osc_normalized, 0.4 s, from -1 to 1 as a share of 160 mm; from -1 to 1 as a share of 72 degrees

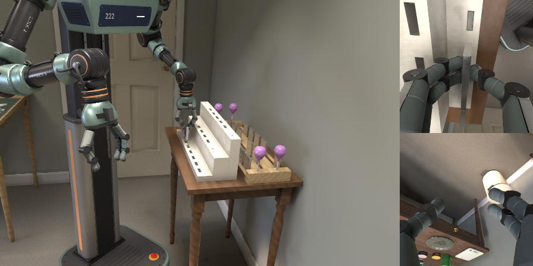R 410 -338 265, 21 0 -98, 0 100 0, 56, tips 0 -37 145, 12 36 146, -12 36 146. L 151 330 106, 3 5 -100, -66 -75 -5, 5, tips 0 11 145, 12 -11 146, -12 -11 146. Base. Camera 988 -797 630, -52 77 -37, 82 58 6

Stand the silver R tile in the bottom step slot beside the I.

[0.000, 0.000, 0.000, 0.000, 0.000, 0.000, 0.10, 0.000, 0.000, 0.000, 0.000, 0.000, 0.000, 0.000, 0.000, 0.000, -0.002, 0.001, -0.056, 0.000, 0.000, 0.000, 1.00, 0.000, 0.000, 0.000, 0.000, 0.000, 0.000, 0.000, 0.000, 0.000, 0.000, 0.000, 0.000]
